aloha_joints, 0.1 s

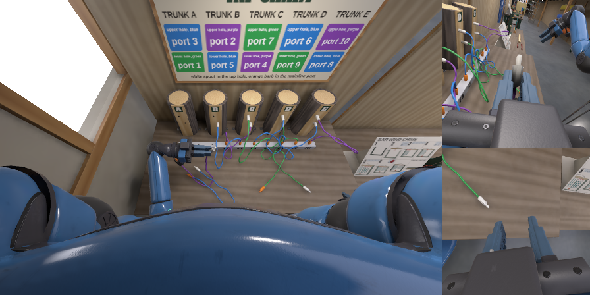R joints 86 -5 130 30 -106 -90, 212 -548 1095, 50 -22 -84, 19 -91 36, 36. L joints 12 -7 111 89 -102 -72, 387 57 1156, 1 -100 -7, -100 -1 8, 15. Torso joints 831. Base. Head 0 62. Camera 95 0 1738, 47 0 -88, 0 -100 0
[0.205, -0.117, 1.934, 1.549, -1.781, -1.256, 0.16, 1.500, -0.096, 2.276, 0.523, -1.842, -1.565, 0.39, 0.831, 0.000, 0.000, 0.000, 0.000, 1.081]

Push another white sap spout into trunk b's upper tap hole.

[0.184, -0.080, 2.016, 1.624, -1.738, -1.185, 0.00, 1.500, -0.096, 2.276, 0.524, -1.843, -1.565, 0.39, 0.831, 0.000, 0.000, 0.000, 0.000, 1.081]
